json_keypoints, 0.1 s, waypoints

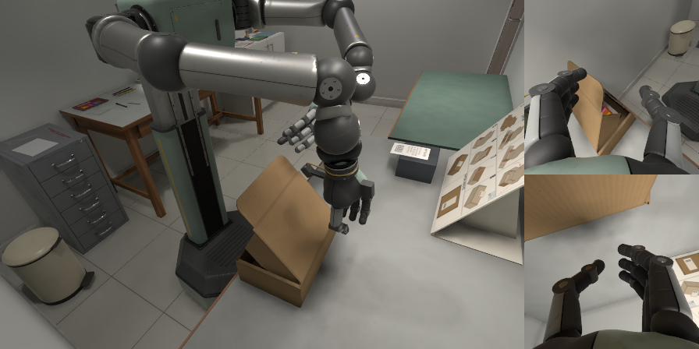R 715 -180 938, 10 18 -98, 1 98 18, 20, tips 0 -20 145, 23 18 147, 0 18 147, -23 18 147. L 504 -90 1037, -41 -83 -38, -71 55 -45, 93, tips 0 53 149, 23 -44 147, 0 -57 149, -23 -60 148. Base. Camera 874 -616 1388, -55 61 -58, 78 62 -9
{"right": {"points": [703.7, -201.8, 1055.2, 715.4, -199.9, 934.1, 715.6, -160.7, 941.3], "thumb": [0.0, -19.5, 144.5], "index": [23.0, 18.0, 146.6], "middle": [0.0, 18.1, 147.1], "ring": [-23.0, 17.8, 146.6]}, "left": {"points": [553.0, 9.8, 1082.4, 464.5, -59.2, 1011.8, 544.3, -121.0, 1062.4], "thumb": [0.0, 53.2, 148.5], "index": [23.0, -43.8, 146.7], "middle": [0.0, -57.5, 148.6], "ring": [-23.0, -60.4, 147.9]}, "base": [0.0, 0.0, 0.000]}

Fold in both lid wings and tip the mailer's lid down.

{"right": {"points": [702.2, -202.3, 1055.0, 715.5, -199.8, 934.1, 715.5, -160.5, 941.5], "thumb": [0.0, -20.0, 144.5], "middle": [0.0, 18.2, 147.1], "ring": [-23.0, 18.7, 146.5]}, "left": {"points": [553.1, 9.7, 1082.4, 458.6, -54.7, 1008.1, 550.2, -125.6, 1066.1], "thumb": [0.0, 63.2, 148.2], "index": [23.0, -44.1, 146.7], "middle": [0.0, -65.6, 148.1], "ring": [-23.0, -72.9, 145.1]}, "base": [-0.2, -0.3, -0.001]}
